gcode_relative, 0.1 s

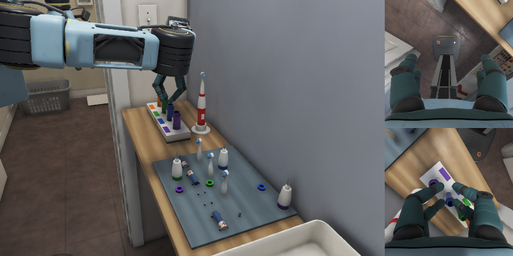R 499 -219 136, -23 1 -97, -31 95 8, 14, tips 19 -16 130, 19 14 130, -19 14 130, -19 -15 130. L 283 -35 278, 0 0 -100, 0 -100 0, 112, tips 19 66 131, 19 -66 131, -19 -66 131, -19 66 131. Base. Camera -175 -763 494, 73 48 -48, 56 -83 2

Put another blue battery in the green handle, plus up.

T1 G91 G1 X-15.7 Y-18.4 Z-0.3 A0.9 B0.3 C2.5 S21.8
